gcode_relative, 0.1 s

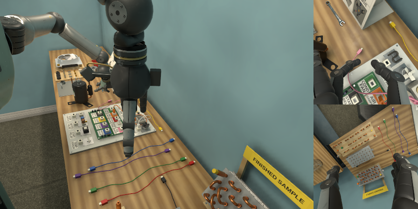R 540 -147 522, 0 0 -100, 0 100 0, 126, tips 0 -75 145, 23 74 147, 0 74 147, -23 74 147. L 323 740 119, 4 51 -86, 98 -19 -7, 24, tips 0 22 145, 23 -103 129, 0 -20 146, -23 -101 131. Base. Camera 574 -517 807, 4 85 -53, 100 -2 5

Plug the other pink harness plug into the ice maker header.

T2 G91 G1 X-4.6 Y6.4 Z-5.5 A2.9 B-1.2 C-5.5 S24.8
